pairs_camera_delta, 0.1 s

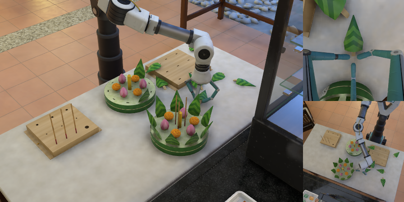R 210 24 1683, 1 79 62, 64 47 -61, 23, tips 0 -18 168, 16 9 168, -15 9 168. Base. Camera 1056, -1 -78 -62

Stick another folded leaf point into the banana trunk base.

position x=+1 y=+2 z=+6 grip=+1 thumb thumb_x=+0 thumb_y=+0 thumb_z=+0 index index_x=+0 index_y=+0 index_z=+0 middle middle_x=+0 middle_y=+0 middle_z=+0 | base forward=+0 left=+0 turn_left=+0.0
